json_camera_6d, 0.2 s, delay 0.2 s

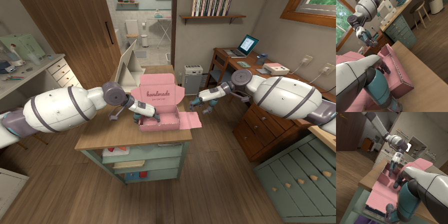R 171 -4 640, -29 68 67, -96 -18 -23, 35, tips 23 20 140, 23 96 141, 8 54 93. L -116 53 648, -4 54 84, -100 6 -8, 68, tips 21 2 153, 21 -118 154, 8 -55 93. Base. Head -6 46. Camera 524, 0 -70 -72
{"right": {"position": [0.171, -0.004, 0.640], "rotation": [0.036, 0.710, -0.704, -0.955, -0.182, -0.233], "gripper": 0.035, "thumb": [0.023, 0.020, 0.140], "index": [0.023, 0.096, 0.141], "middle": [0.008, 0.054, 0.093]}, "left": {"position": [-0.116, 0.053, 0.648], "rotation": [0.092, 0.842, -0.532, -0.995, 0.058, -0.081], "gripper": 0.068, "thumb": [0.021, 0.002, 0.153], "index": [0.021, -0.118, 0.154], "middle": [0.008, -0.055, 0.093]}, "base": [0.000, 0.000, 0.000], "head": [-0.105, 0.803]}

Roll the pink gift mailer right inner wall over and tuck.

{"right": {"position": [0.172, -0.004, 0.643], "rotation": [0.086, 0.717, -0.692, -0.953, -0.144, -0.267], "gripper": 0.035, "thumb": [0.023, 0.020, 0.140], "index": [0.023, 0.096, 0.141], "middle": [0.008, 0.054, 0.093]}, "left": {"position": [-0.117, 0.060, 0.656], "rotation": [0.084, 0.838, -0.540, -0.993, 0.028, -0.112], "gripper": 0.068, "thumb": [0.022, 0.002, 0.153], "index": [0.025, -0.119, 0.155], "middle": [0.009, -0.055, 0.094]}, "base": [0.000, 0.000, 0.000], "head": [-0.107, 0.803]}
